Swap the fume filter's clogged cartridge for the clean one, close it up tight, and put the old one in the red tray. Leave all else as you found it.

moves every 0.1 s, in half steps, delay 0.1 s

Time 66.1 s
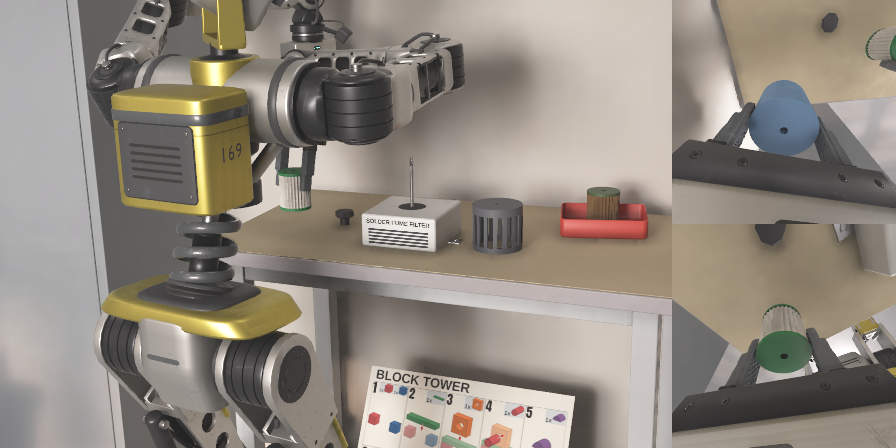C516 R480603702487598488568500427058e543547663 L484578758500600500431500428073e421521723

R580434481
R583438481
R585442481
R585446480
R586448478
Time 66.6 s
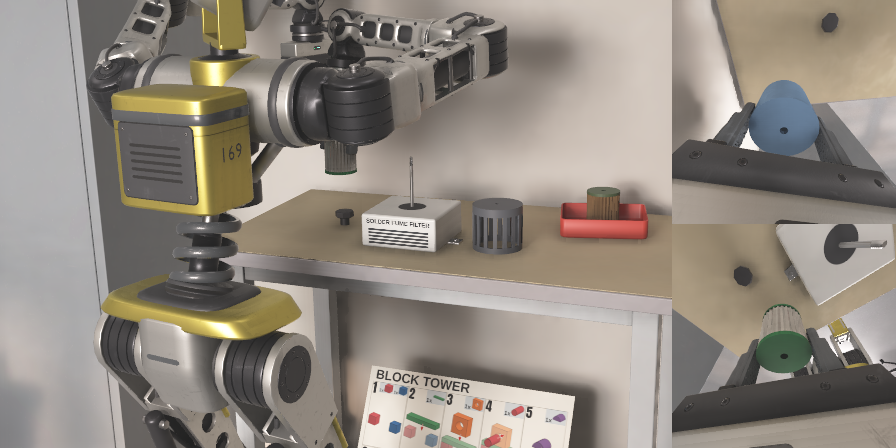C516 R502586697487598488568500427058e558540651 L484578758500600500431500428073e421521723

R588452479e544478446
R590458480e540480446
R587472481
R577488482
R551506489
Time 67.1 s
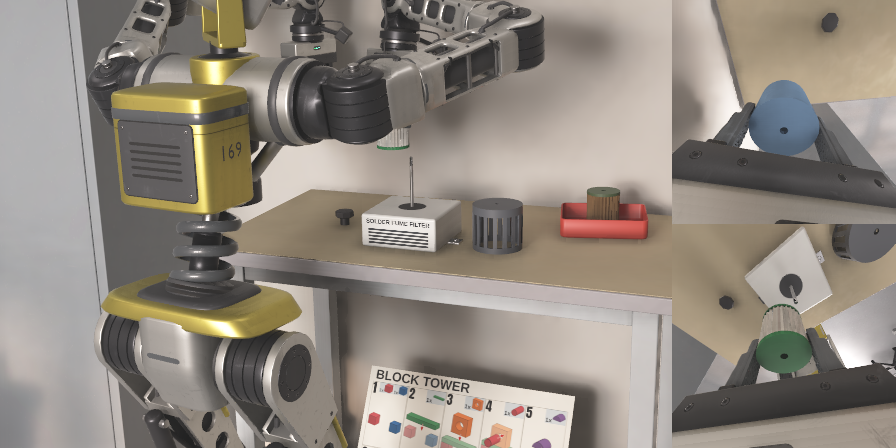C516 R526577691487598488568500427058e569537637 L484578758500600500431500428073e421520724

R525520495
R508516498
hold
R500500500
hold
hold
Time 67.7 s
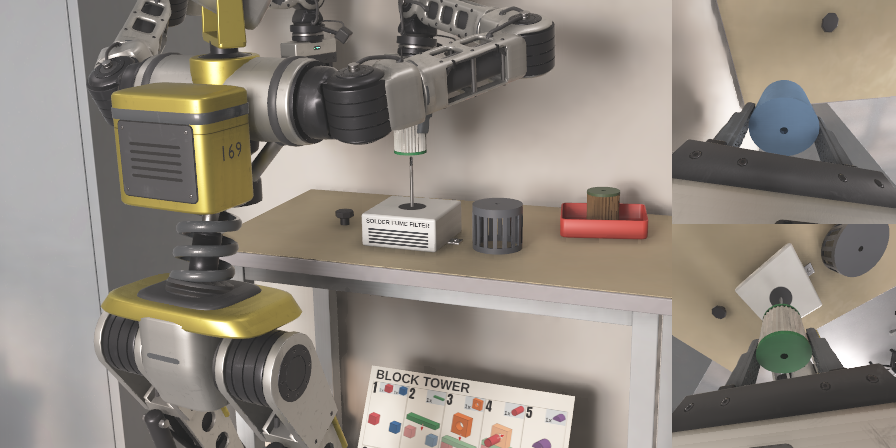C516 R529580691487598488568500427058e570539635 L484578758500600500431500428073e421520724

R500506500
R500514500
R502520501
R502522501
R500534500
R498548499
